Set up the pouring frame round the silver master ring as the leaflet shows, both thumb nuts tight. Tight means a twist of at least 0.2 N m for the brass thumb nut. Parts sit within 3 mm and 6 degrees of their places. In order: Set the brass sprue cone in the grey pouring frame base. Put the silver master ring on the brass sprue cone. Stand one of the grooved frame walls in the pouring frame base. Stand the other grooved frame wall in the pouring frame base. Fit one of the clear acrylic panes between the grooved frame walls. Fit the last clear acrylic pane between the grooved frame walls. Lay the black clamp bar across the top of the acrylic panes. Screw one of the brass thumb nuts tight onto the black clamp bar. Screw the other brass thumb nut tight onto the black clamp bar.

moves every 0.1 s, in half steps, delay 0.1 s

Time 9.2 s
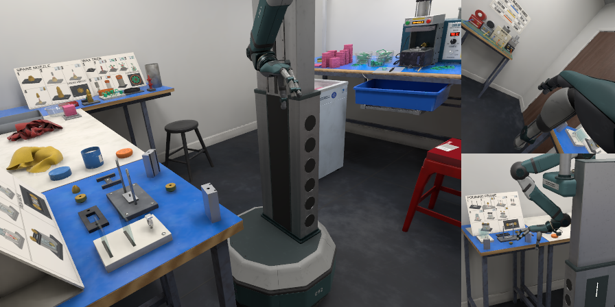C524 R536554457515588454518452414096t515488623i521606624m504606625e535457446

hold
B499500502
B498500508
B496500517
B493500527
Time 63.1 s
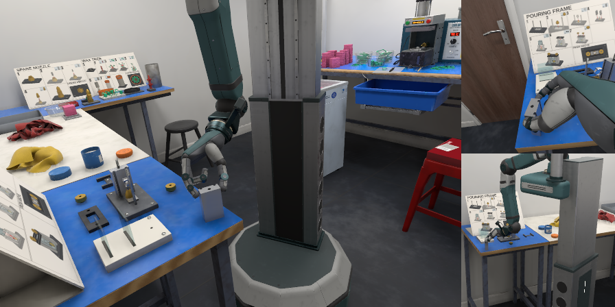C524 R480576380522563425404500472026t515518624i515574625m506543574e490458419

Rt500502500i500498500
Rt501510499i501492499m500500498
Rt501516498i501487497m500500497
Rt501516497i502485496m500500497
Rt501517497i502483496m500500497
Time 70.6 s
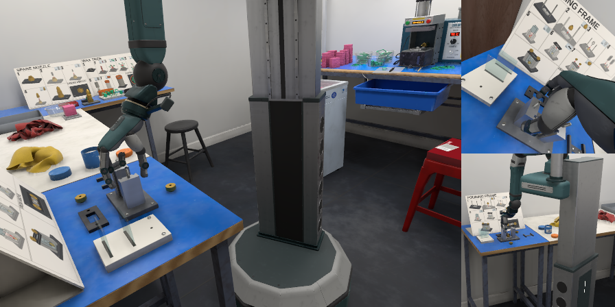C524 R434573394507599490417500444037t515511625i515581626m506544570e466435432

hold
hold
R500482500t500511500i500488500
R501462496
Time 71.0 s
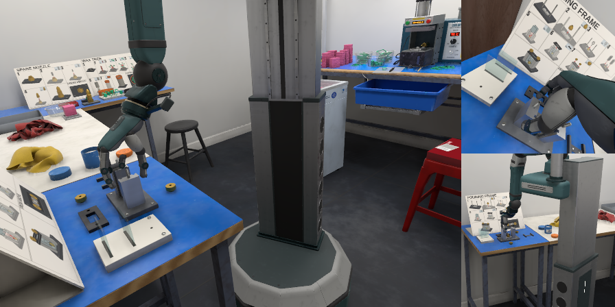C524 R434573394507599490417500444035t515512625i515581626m506543574e466434432

R502454483493498508500t500511500i500487500
R507458468483494516500t500510499
R514468450471492527500t500504500i500494500
R519480436460490533500t500504500
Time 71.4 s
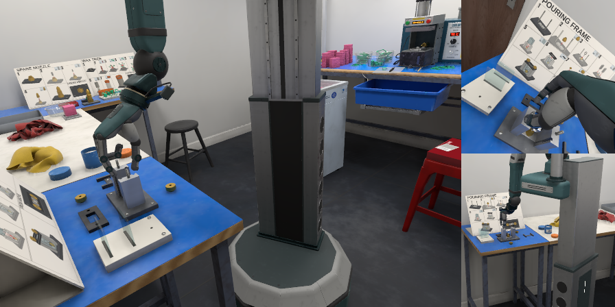C524 R434563389500598482419489442013t515526624i515566626m506543574e468429430

R522492432465490528500t500501500i500496499
R522498432477490515500t500503500i500500499
R521504426499490496500t500502500
R521508420518490482500
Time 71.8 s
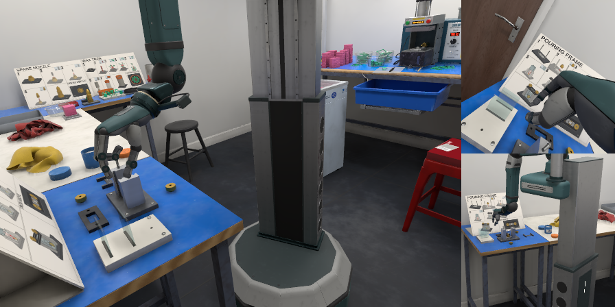C524 R437561377486592463427466442010t515528625i516562625m506543574e472436426

R522516422527490476500
R522524432528490478500
R515528456519494486500
R506528480
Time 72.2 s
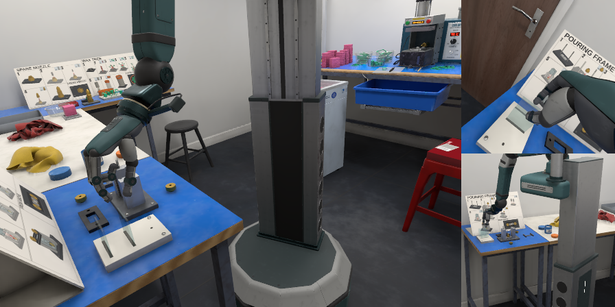C524 R442566360504598479428488432009t515530625i516564625m506543574e479438421

R503520495502500498500
hold
hold
hold
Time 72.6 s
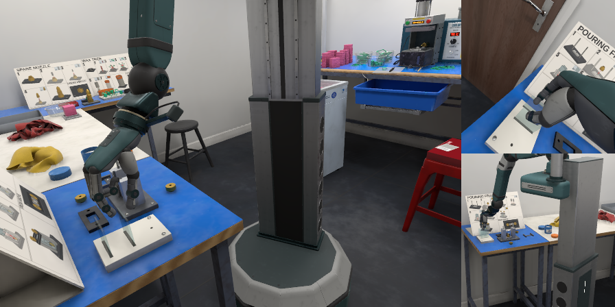C524 R443569359506598481428491431009t515530625i516564625m506543574e479441421

R500510502
R500522502
R500526502
R500522500
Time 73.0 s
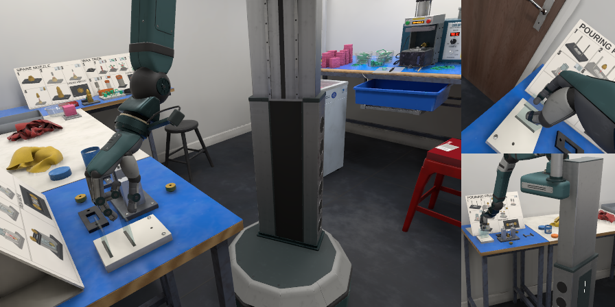C524 R443572359506598481428491431009t515530625i516564625m506543574e479443421

R500512500
R500506502
hold
hold
Rt500506500i500497501
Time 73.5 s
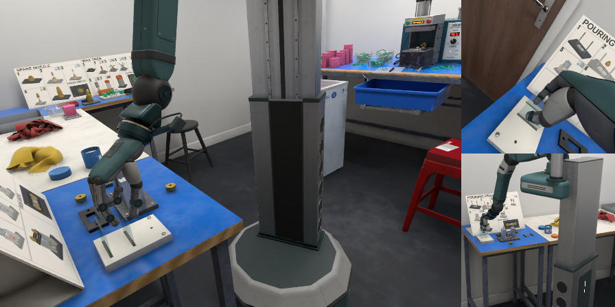C524 R443575359505598481428491431009t515530625i516564625m506543574e480446422

hold
Rt500506500i500495500
Rt500505500i501493500
Rt500505500i501493500
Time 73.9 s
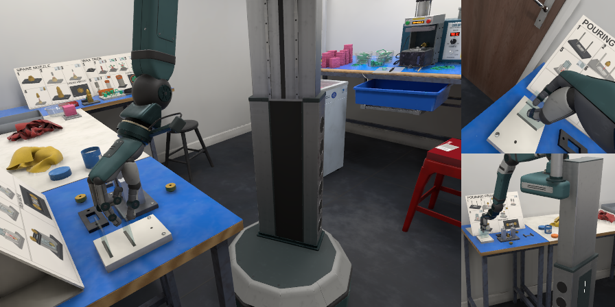C524 R443575359505598481428491431000t516537625i516559626m506543574e480446422

Rt500505500i501493500
Ri500494499
Rt500504498i501494498
Rt500508496i501491496m500500497
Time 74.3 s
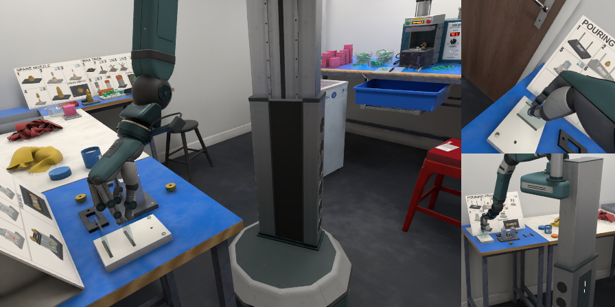C524 R443574359505598481428491431000t516539625i516554626m506543574e480446422

Rt501512495i502490495
Ri502490496m500500497
Rm500500497
R500492500m500500497
